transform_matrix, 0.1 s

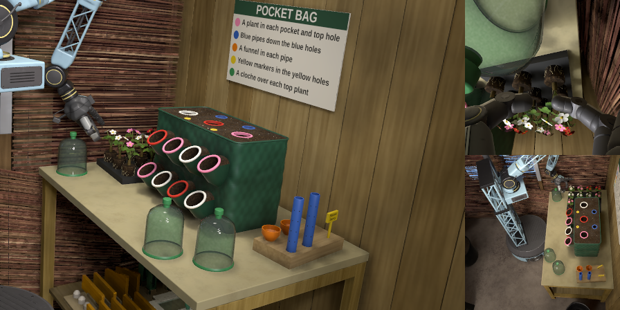R 569 38 122, 42 -40 -82, 70 72 0, 26, tips 0 -26 158, 30 123 158, 0 23 160, -30 125 156. Camera -952 -1412 682, 84 47 -27, 52 -85 11
matrix: -0.586 0.695 0.416 0.569 0.571 0.719 -0.397 0.038 -0.575 0.005 -0.818 0.122; gripper: 0.026; thumb: 0.000 -0.026 0.158; index: 0.030 0.123 0.158; middle: 0.000 0.023 0.160; ring: -0.030 0.125 0.156

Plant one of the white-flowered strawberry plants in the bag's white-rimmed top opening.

matrix: -0.592 0.688 0.419 0.582 0.565 0.725 -0.393 0.039 -0.574 0.004 -0.819 0.088; index: 0.030 0.128 0.154; ring: -0.030 0.126 0.156
